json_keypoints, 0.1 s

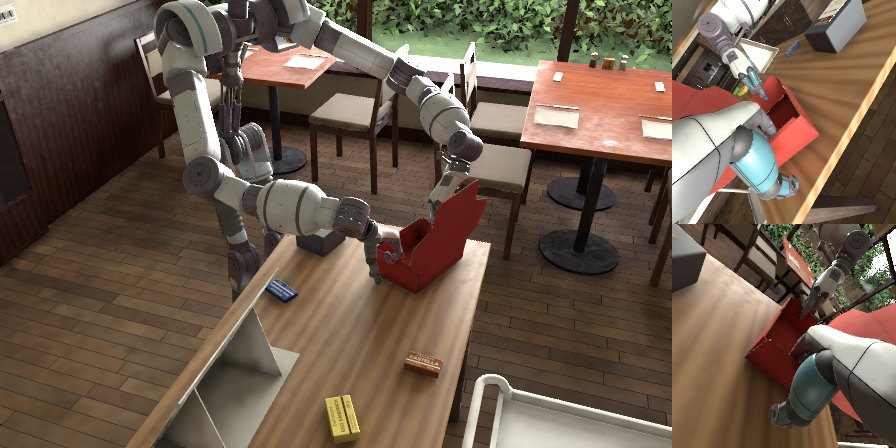R 817 -148 61, 24 2 -97, -2 100 2, 51, tips 19 12 152, 21 113 153, 9 54 92. L 804 148 64, 24 -1 -97, -2 100 -2, 41, tips 22 -19 153, 20 -107 154, 9 -54 93. Base. Camera 1674 -1233 1111, -59 60 -54, 72 69 -1
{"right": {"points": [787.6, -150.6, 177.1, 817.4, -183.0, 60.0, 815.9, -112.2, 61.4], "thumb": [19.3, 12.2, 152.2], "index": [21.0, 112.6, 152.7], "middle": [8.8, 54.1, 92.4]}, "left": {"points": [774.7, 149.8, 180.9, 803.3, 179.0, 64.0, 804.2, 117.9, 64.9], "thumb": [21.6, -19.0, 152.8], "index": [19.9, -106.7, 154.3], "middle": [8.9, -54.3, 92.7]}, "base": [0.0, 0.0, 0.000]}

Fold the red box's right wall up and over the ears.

{"right": {"points": [788.6, -157.8, 174.5, 817.8, -184.2, 57.8, 816.9, -128.4, 58.2], "thumb": [19.1, 12.3, 152.2], "index": [24.0, 79.1, 149.7], "middle": [8.8, 54.1, 92.6]}, "left": {"points": [775.2, 158.3, 177.3, 803.4, 181.3, 60.7, 804.4, 135.4, 60.9], "thumb": [21.4, -19.6, 152.8], "index": [24.9, -71.3, 149.7], "middle": [8.9, -54.5, 92.2]}}
